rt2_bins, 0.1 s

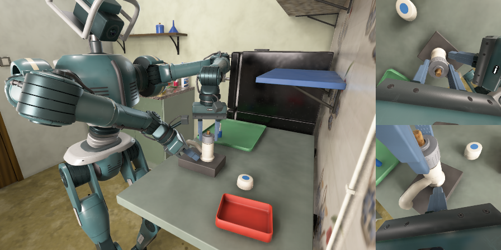R 384 120 950, 44 58 -68, 80 -60 1, 0. L 410 159 1021, 1 0 -100, -80 -60 -1, 43. Base. Camera 756 -373 1308, -59 72 -36, 77 64 0

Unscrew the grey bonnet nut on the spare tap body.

0 128 128 128 128 128 128 254 128 128 128 128 128 128 177 128 128 128
